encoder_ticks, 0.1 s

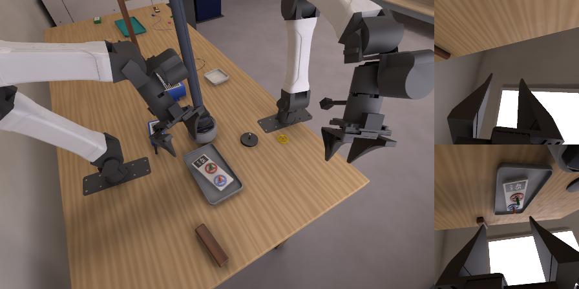R joints 93 -27 132 56 125 61, 113 -87 906, 55 30 -78, -45 89 3, 75. L joints 9 -21 120 48 77 -15, 328 230 950, 50 -31 -81, 48 87 -3, 47. Camera 489 -125 1363, -58 21 -78, 38 93 -3
3109,1742,3545,2688,3465,2742,75,2150,1806,3410,2589,2924,1873,47

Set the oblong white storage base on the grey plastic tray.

3110,1740,3543,2705,3463,2737,75,2150,1806,3410,2589,2924,1873,47
